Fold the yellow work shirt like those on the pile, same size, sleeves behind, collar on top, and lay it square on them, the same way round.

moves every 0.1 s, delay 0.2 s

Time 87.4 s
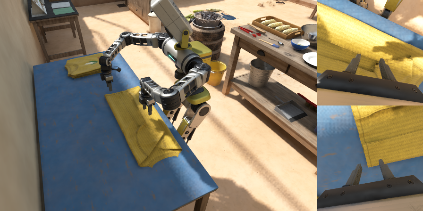C540 R411733569500600500544500410050e440669635 L480733509500600500556500417054e511658447

R500500493500498500500 L498500503 B500500487
R499500491500498500500 L498500502500501500500 B500500485
R499500490500498500500 L498500502500502500500 B500500482
R499500488500497500500 L498500503 B500500481
R499500485500496500500 L498500503 B500500479
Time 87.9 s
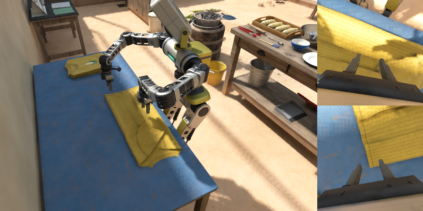C540 R411733572500600500542500409050e441669636 L477733513500600500551500414054e505658449

R499500483500496500500 B500500478
R499500482500497500500 L499500501500501500500 B500500478
R499500481500496500500e494497484 B500500477
R499500480500495501500 L500500501 B500500477
R499500480500496501500 B500500477
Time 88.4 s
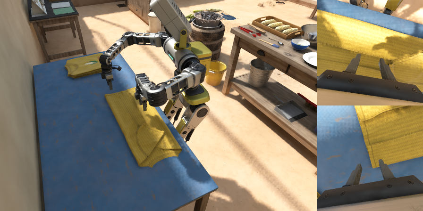C540 R411733574500600500541500409050e445670637 L473733519500600500542500409054e496658453

R499500480500496500500 B500500477
R498500480500496500500 B500500478
R499500480499496500500 B500500479
R499500480499495500500 L500500499 B500500481
R499501481500496500500 L500500498500499500500 B500500482
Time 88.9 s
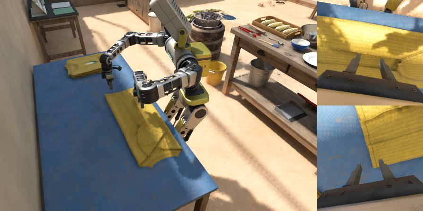C540 R411733575500600500540500408050e448669636 L470733525500600500534500406054e486658458

R499500482500496500500 L501500498 B500500484
R499500485500496500500 L501500498 B500500486
R499500486500497500500 L501500498500499500500 B500500489
R499500487500498500500 L501500497 B500500492
R499500489500498500500 L502500496500499500500 B500500494
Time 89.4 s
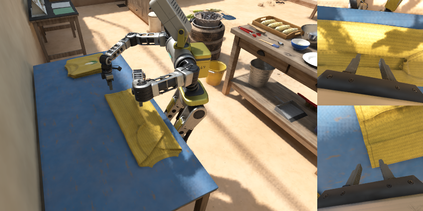C540 R411733573500600500541500409050e450670634 L468733530500600500528500404054e480658461

R499500492500498500500 L502500496500499500500
R500500494 L501500497500499500500
R500500495500499500500 L501500498500499500500
R500500497 L501500498500499500500
R500500498
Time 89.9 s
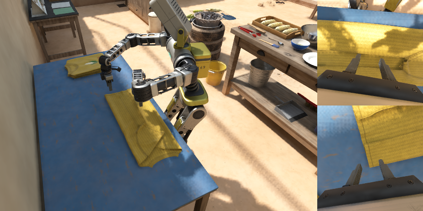C540 R411733570500600500543500410050e450670631 L468733529500600500528500404054e479658461

hold
hold
hold
L498500508
L496500516500499500500
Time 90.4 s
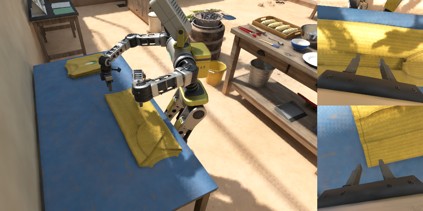C540 R411733569500600500543500410050e450670630 L468733529500600500529500404054e480658460

L494500526499498500500
R501500500499500500500 L492500533499498500500
R501501500498500499500 L490500541499498500500
L489501545499497499500
R500502500 L489501546499497499500
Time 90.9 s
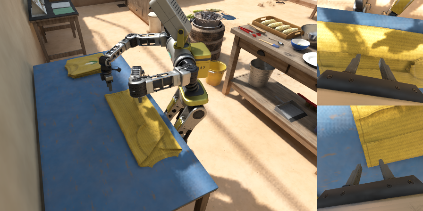C540 R411733569500600499544499410050e450670630 L465733541500600499532499405054e473659470

R501502500499500500503 L489501545499497500500
R501502500 L490501542499497500500
R500502500498500499500 L490501540499497500500
R500503500 L491502536499498500500
R501503500 L492502532500498500500
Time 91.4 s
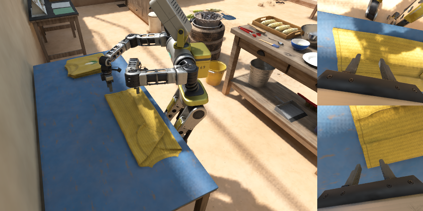C540 R412734569501600497543497410053e450671631 L459734565502600496537496407054e466663495

R501503500499500500500 L493502528500497500500
R501504500498500499500 L493502525499497500500
R500504500 L494503521499497500500
R500504500 L494503517499497500500
R500505499499499500500 L495505513499498500500
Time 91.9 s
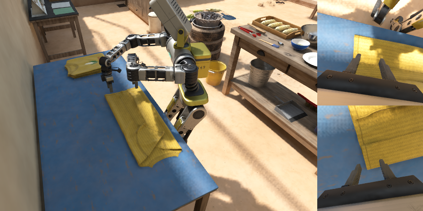C540 R412736569503600494543494410053e451672632 L455735581503600494542494409054e465665513

R500507500 L496507512
R500508501499500499500 L496509510499500500500
R500509500 L496510508
R500508500499500500500 L497510506499500499500
R500507500499500500500 L499509504
